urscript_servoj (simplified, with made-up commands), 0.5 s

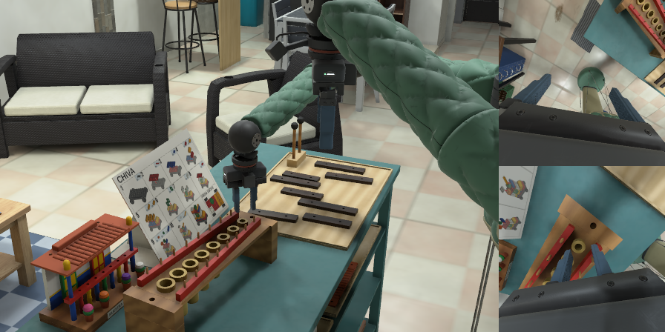R joints 91 50 -104 104 86 -77 123, 768 -258 181, 0 -1 -100, -93 -38 0, 36. L joints 119 62 -85 117 -63 110 -120, 590 319 635, 0 0 -100, 0 -100 0, 110. Torso joints 787. Base. Camera 644 1303 1003, 6 -91 -41, -100 -7 0
right: servoj([1.5863, 0.8714, -1.8193, 1.8229, 1.5091, -1.3387, 2.1400])
right: rq_move(172)
left: servoj([2.0807, 1.0830, -1.4823, 2.0398, -1.0980, 1.9251, -2.0881])
left: rq_move(0)
set_torso([0.787])
set_base([0.000, 0.000, 0.0000])

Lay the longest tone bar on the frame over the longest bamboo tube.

right: servoj([1.5867, 1.0631, -1.8289, 1.9561, 1.4715, -1.3410, 1.8650])
right: rq_move(144)
left: servoj([2.0775, 1.0832, -1.4842, 2.0399, -1.1013, 1.9224, -2.0896])
set_torso([0.789])
set_base([0.000, 0.000, 0.0004])
